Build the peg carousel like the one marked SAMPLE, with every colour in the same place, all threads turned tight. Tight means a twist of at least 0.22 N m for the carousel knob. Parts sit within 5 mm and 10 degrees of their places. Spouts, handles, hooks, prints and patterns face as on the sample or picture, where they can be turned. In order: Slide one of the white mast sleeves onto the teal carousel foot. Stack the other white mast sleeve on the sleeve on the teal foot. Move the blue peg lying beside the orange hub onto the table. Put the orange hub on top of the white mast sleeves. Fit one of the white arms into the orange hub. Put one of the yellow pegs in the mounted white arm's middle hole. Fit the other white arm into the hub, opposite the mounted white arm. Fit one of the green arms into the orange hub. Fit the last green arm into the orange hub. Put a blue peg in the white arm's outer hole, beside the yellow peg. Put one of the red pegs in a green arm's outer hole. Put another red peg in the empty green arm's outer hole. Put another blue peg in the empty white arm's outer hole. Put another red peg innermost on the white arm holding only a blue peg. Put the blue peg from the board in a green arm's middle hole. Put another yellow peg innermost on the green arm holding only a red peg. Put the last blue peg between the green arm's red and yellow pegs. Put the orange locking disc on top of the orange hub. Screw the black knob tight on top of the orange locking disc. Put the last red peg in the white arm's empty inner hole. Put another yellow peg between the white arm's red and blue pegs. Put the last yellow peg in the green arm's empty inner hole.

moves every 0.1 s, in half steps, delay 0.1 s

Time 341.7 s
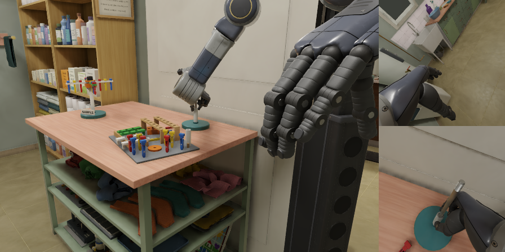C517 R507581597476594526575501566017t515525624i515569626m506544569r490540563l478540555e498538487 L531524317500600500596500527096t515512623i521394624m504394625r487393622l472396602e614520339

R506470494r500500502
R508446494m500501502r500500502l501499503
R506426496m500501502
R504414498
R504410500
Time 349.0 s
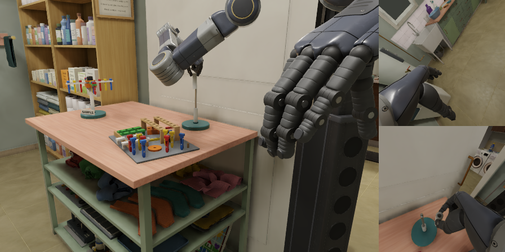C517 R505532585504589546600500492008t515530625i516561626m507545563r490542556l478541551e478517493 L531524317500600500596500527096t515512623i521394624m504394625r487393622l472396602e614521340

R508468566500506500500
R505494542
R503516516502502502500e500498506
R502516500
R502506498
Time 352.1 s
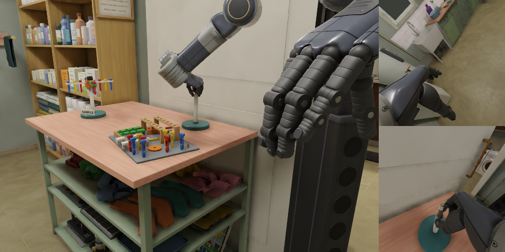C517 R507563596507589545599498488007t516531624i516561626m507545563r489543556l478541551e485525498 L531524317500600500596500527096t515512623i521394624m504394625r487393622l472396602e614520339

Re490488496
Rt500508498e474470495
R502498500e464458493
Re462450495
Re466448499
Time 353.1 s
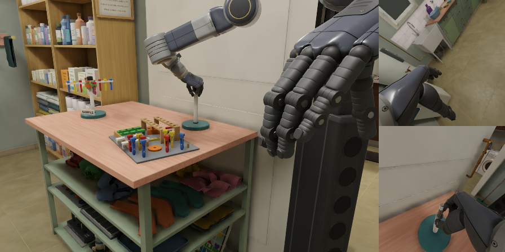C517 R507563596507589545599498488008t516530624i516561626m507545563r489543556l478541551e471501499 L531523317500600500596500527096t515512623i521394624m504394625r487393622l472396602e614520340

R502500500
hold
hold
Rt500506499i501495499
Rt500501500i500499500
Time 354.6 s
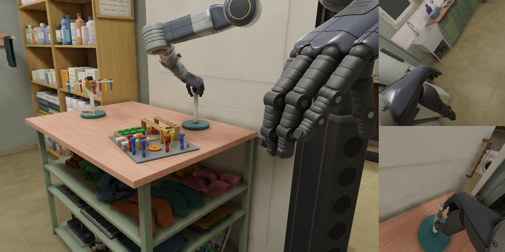C517 R507562595507589545599498488016t515525624i515568626m506543572r490540563l478540557e470498500 L531523317500600500596500527096t515512623i521394624m504394625r487393622l472396602e614521339

R500470490m500500502r500500502
R500452488
R502442490r500500501l501500501
R502452494e492472490
R502468500l501499501e496480498
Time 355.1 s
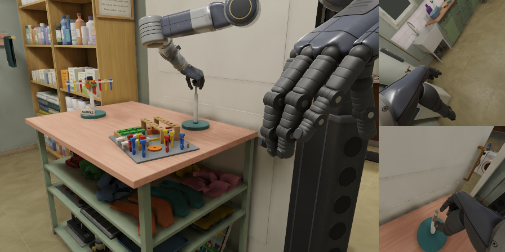C517 R506551593507589545599498488016t515525624i515568625m507543574r490540565l479540559e468490497 L531524317500600500596500527096t515512623i521394624m504394625r487393622l472396602e614520339

R502486502e498490500
hold
hold
hold
hold
Re506532492
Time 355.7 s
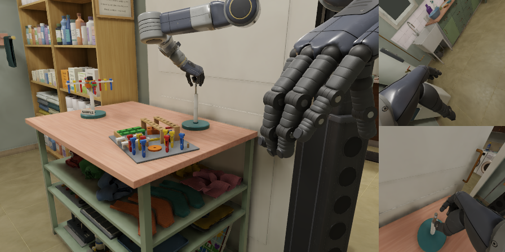C517 R506549593507589545599498488016t515525624i515568625m507543574r490540566l479539560e467489497 L531523317500600500596500527096t515512623i521394624m504394625r487393622l472396602e614521339

Re512558488
R502500500e516564489
Re520564493
R502498500e522560497
Re526558499
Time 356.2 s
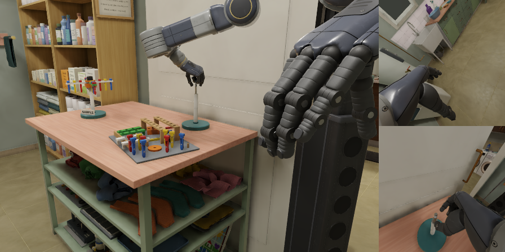C517 R506549593507589545599498488016t515525624i515568625m507543574r490540566l479539560e472506495 L531523317500600500596500527096t515512623i521394624m504394625r487393622l472396602e614521339

Re530558503
Re534556507
Re536552509
Re536548511
Re538546515
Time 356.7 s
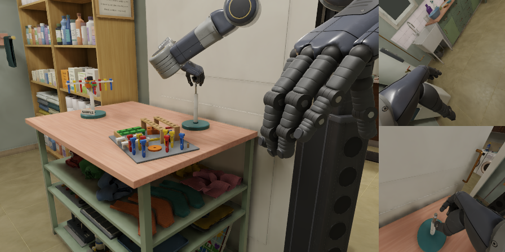C517 R506549593507589545599498488016t515525624i515568625m507543574r490540566l479539560e481521497 L531523317500600500596500527096t515512623i521394624m504394625r487393622l472396602e614520339

Re541542517
R502496500t500503500i500497500e537534517
R502484500t500504499i500498500e518514511
R502468500500496500500t500508498i500494499m500500497r500500497l500500498
R498456496500488502500t500501500i499500500m500500501r500500501l500501500
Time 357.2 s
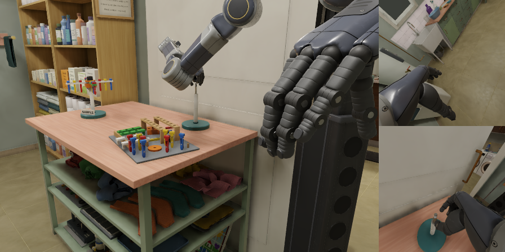C517 R506547593507589545599498489012t515528624i516566625m507543574r490540566l479539560e488527500 L531523317500600500596500527096t515512623i521394624m504394625r487393622l472396602e614520339

R496456492500478502500t500503500i500497500m500501500r500500499l500500499
R494474490502470500500t500496501i500502501m500500502r500500502l500500501
R492496490502466500500t500502500i500497500m499500500r501500500
R492506490500464500500t500498500i500501500m500500501r500500501
R494506490500462500500t500499500
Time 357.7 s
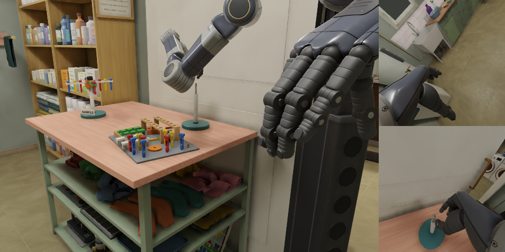C517 R503540591495589546599499514009t515530624i515564625m506543574r490540566l478539559e490532493 L531524317500600500596500527096t515512623i521394624m504394625r487393622l472396602e614520339

R494506490500462502500i500501500
R492506490500464502500
R492506492500464500500
R492506492502464500500
R492506490502464502500
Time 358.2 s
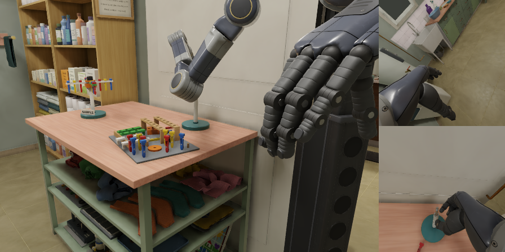C517 R500542588479589541588499548011t515529624i515565625m507543574r490540566l478539559e498539487 L531524317500600500596500527096t515512623i521394624m504394625r487393622l472396602e614520339

R492506490500462502500
R492506492500462500500
R492506492500464500500
R492510492500464502500
R492512492500464502500
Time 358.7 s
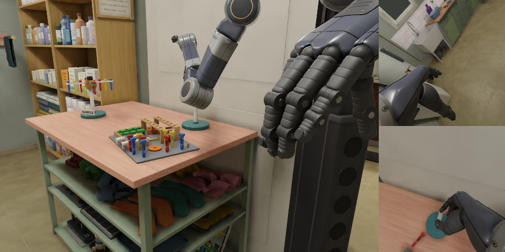C517 R497544585465588532566499575011t515529624i515565625m507543574r490540566l478539559e507544484 L531524317500600500596500527096t515512623i521394624m504394625r487393622l472396602e614520339

R492516492500464500500
R490522492500462500500
R490528492500462502500
R490532492500464502500
R490536492500464502500
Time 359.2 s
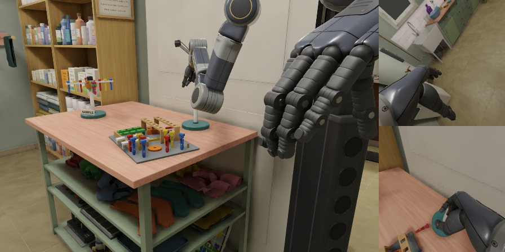C517 R493550582456588518535499593011t515529624i515565625m507543574r490540566l478539559e516548483 L531524317500600500596500527096t515512623i521394624m504394625r487393622l472396602e614520339

R488542492498464502500
R490546492498464502500
R490548492500462500500
R488548494500462500500
R488550494500464502500
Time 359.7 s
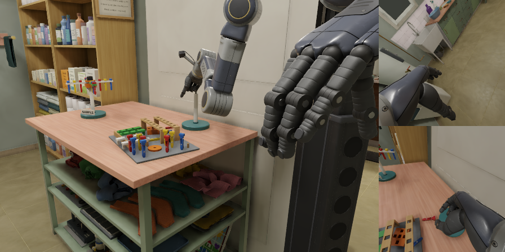C517 R490561580452588502505500600011t515529624i515565625m507543574r490540566l478539559e522549482 L531524317500600500596500527096t515512623i521394624m504394625r487393622l472396602e614520339

R488550492500464502500
R488550492500462500500
R488548492500462500500
R488550492498464500500
R488550494498464500500
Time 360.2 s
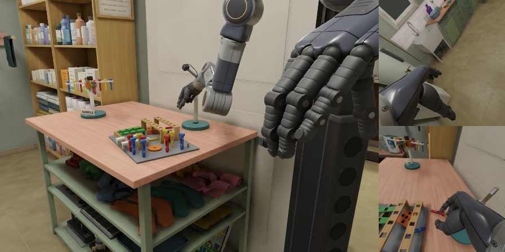C517 R486575577454587485469500595011t515529624i515565625m507543574r490540566l478539559e521549486 L531524317500600500596500527096t515512623i521394624m504394625r487393622l472396602e614520339

R486550494500462502500
R488550492500462502500
R488550492500464500500
R488548492500466500500
R488544492500470500500
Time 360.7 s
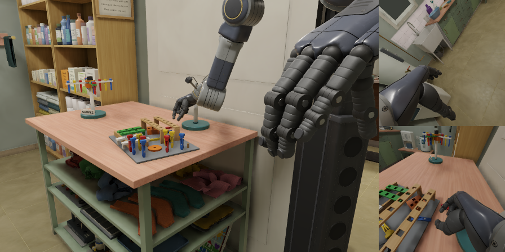C517 R482590574462587468436501577011t515529624i515565625m507543574r490540566l478539559e517545497 L531523317500600500596500527096t515512623i521394624m504394625r487393622l472396602e614520339

R492532494500478500500
R496518496500486500500
R500508498
hold
hold
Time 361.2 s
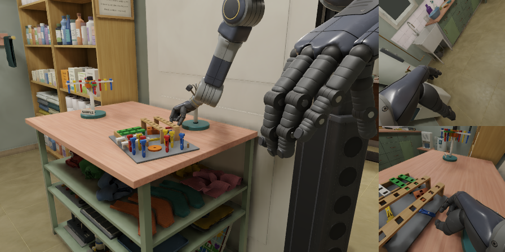C517 R480596573467586462425501566011t515529624i515565625m507543574r490540566l478539559e516544501 L531523317500600500596500527096t515512623i521394624m504394625r487393622l472396602e614520339

R492508492
R481516485502498500500
R477518481
R477516483500500500500
R488508490
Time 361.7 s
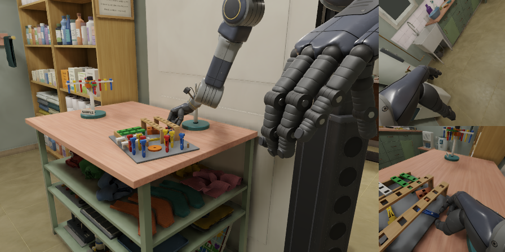C517 R476600570468587462424500565011t515529624i515565625m507543574r490540566l478539559e516545498 L531523317500600500596500527096t515512623i521394624m504394625r487393622l472396602e614520339

R498502496
hold
hold
Rt500504500i500496500
hold
Ri500496500
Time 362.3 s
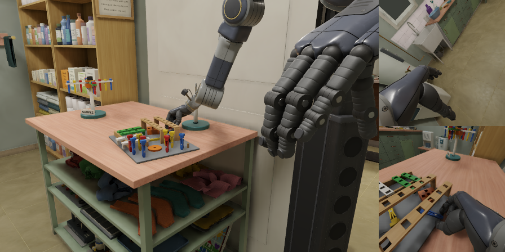C517 R475600569468587462425500566008t515531624i516563625m507543574r490540566l478539559e516545498 L531523317500600500596500527096t515512623i521394624m504394625r487393622l472396602e614520339

Rt500503500i500495500
hold
Rt500503500i501495500
Rt500499500i500499499
Rt500503499i501496498m500500498r500500499l501500499
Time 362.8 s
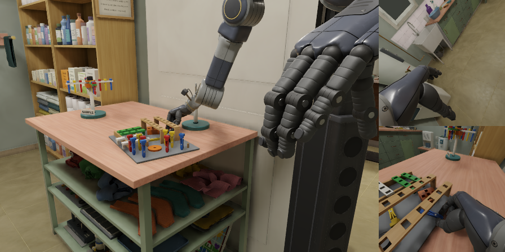C517 R475600569468587463425500566003t515534624i516559626m507543574r490540566l478539559e516545498 L531524317500600500596500527096t515512623i521394624m504394625r487393622l472396602e614520339

Rm500500497r500500497l501500498
Rt500504499m500500497l501500497
Ri500497500m500500497r500500497
Rm500500497r500501498l500501498
Rr500501498
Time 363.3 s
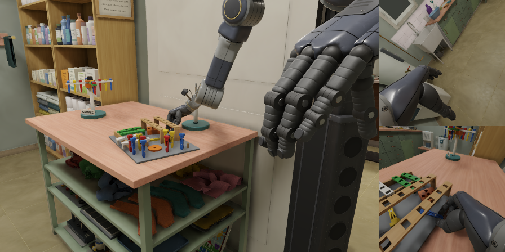C517 R475600569468587462425500566002t515534624i516558625m507544571r490540563l479539557e516545498 L531523317500600500596500527096t515512623i521394624m504394625r487393622l472396602e614520339

R506498504
R516496511
R531494519
R543496527
R541480527
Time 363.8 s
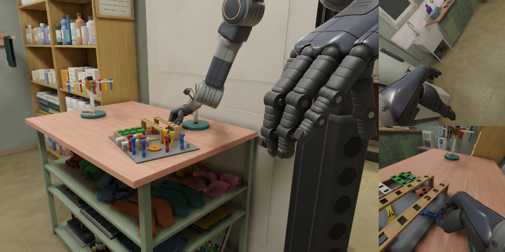C517 R480600572468587462425500566002t515534624i516558626m507544569r490541561l479540555e517544502 L531524317500600500596500527096t515512623i521394624m504394625r487393622l472396602e614520339

R529450517
R516422509
R506408504
R502402500
R500400498
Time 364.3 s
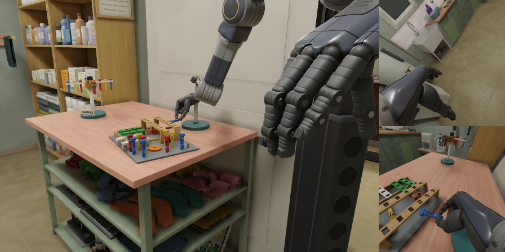C517 R486582575468587463425500566002t515534624i516558626m507544569r490541561l479540555e516543504 L531523317500600500596500527096t515512623i521394624m504394625r487393622l472396602e614520339

R504400498e479486517
R512402498498504500500t501504499i500496499m500500499l500500499
R536420489498512500500
R569448474500522500500
R589488467500528502500
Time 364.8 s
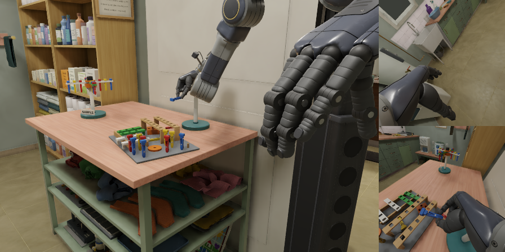C517 R491557573465587465429500571002t515534624i516558626m507544568r490541561l478540555e514542505 L531523317500600500596500527096t515512623i521394624m504394625r487393622l472396602e614520339

R589532467498528502500
R575568474498522502500
R555590480500516500500
R546600485500514500500
R542602485500514500500
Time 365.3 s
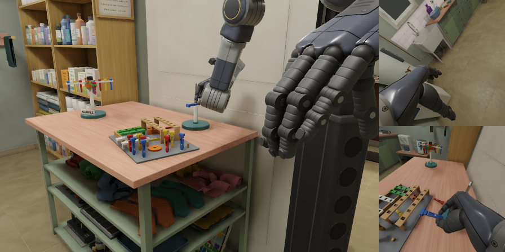C517 R510572566458587473446500584002t515534624i516558626m507544568r490541561l478540555e525549488 L532523317500600500596500527096t515512623i521394624m504394625r487393622l472396602e614520339

R542600485500514500500
R540594487500514500500
R534576489500512500500
R522552491500508500500
R512530496
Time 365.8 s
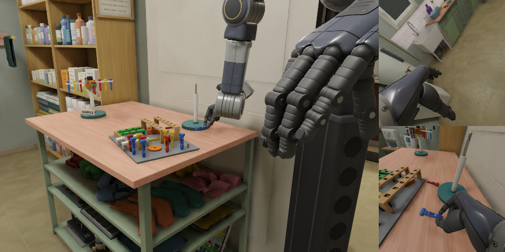C517 R520596562454586478457500590002t515534624i516558626m507544568r490541561l478540555e534551478 L532524317500600500596500527096t515512623i521394624m504394625r487393622l472396602e614520339

R504512500
hold
hold
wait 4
R498500502
hold
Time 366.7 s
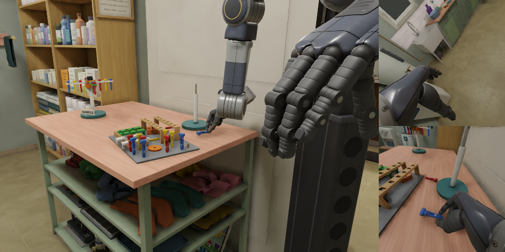C517 R521598562454586479458500591002t515534624i516558626m507544568r490541561l478540555e534551478 L531524317500600500596500527096t515512623i521394624m504394625r487393622l472396602e614520339

hold
hold
R502506500500502500500
R502514500
R502516500500500498500
R502516500
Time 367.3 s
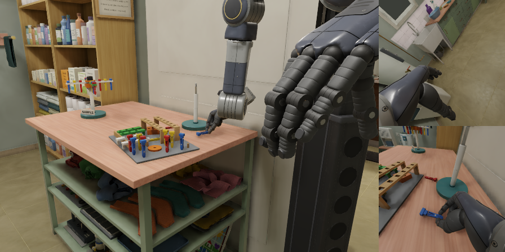C517 R521600562454587479458500591002t515534624i516558626m507544568r490541561l478540555e534551478 L532524317500600500596500527096t515512623i521394624m504394625r487393622l472396602e614520339

R502510500
hold
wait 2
Rt500502499i500498499
Rt500499500i500499500
Rt500498500i500502500
